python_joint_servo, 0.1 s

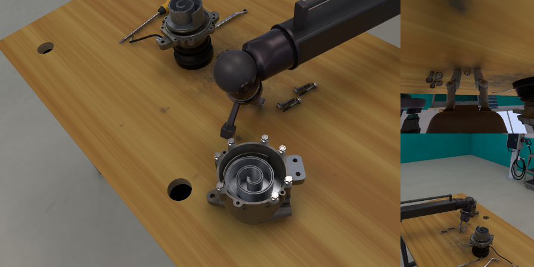R joints -78 292 316 -17 -111 140, 320 982 13, 19 -40 -90, 91 41 0, 24. Torso joints 446. Camera -48 1348 628, 51 -30 -81, -65 -75 -13
arm.servo_j([-1.354, 0.292, 0.316, -0.289, -1.930, 2.445])
arm.gripper.move(0.024)
torso.move(0.446)

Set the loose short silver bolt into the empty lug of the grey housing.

arm.servo_j([-1.353, 0.291, 0.316, -0.289, -1.928, 2.445])
torso.move(0.445)
